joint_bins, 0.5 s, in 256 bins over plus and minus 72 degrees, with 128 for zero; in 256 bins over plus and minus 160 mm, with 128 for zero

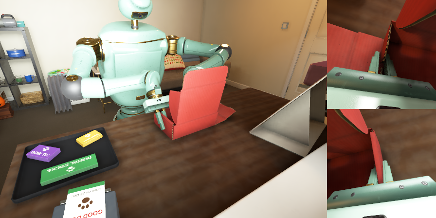R joints 88 24 -88 114 69 -110 123, 566 -55 27, 62 1 -78, 1 -100 0, 9. L joints 102 43 -104 121 65 -89 117, 573 165 20, 61 2 -79, 2 -100 0, 14. Torso joints 169. Base. Camera 1082 -344 404, -78 43 -45, 48 88 0

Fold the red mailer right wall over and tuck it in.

131 129 131 131 135 124 129 56 128 128 128 129 128 127 129 31 128 128 128 128
